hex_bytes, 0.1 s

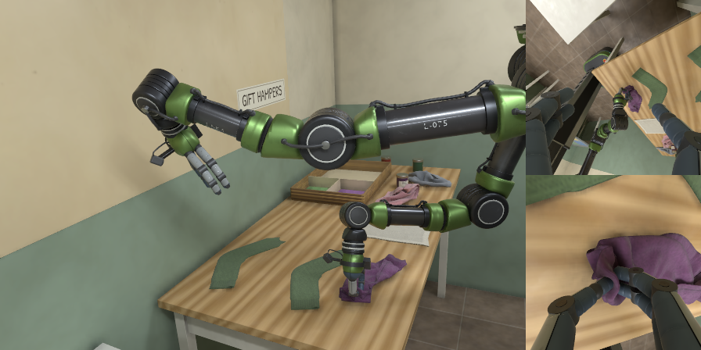R 212 689 1048, 11 95 28, 36 -30 88, 0, tips 0 -7 144, 12 9 146, -12 10 145. L -135 283 889, 47 88 -2, -36 21 91, 100, tips 0 59 145, 12 -58 147, -12 -58 147. Base. Camera 1500, -2 29 96, 100 8 0

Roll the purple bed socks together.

7FE80280D8D27FB801FFF8007F280680080D80580080C806800800800800800800348800800800800800800800800800800800800
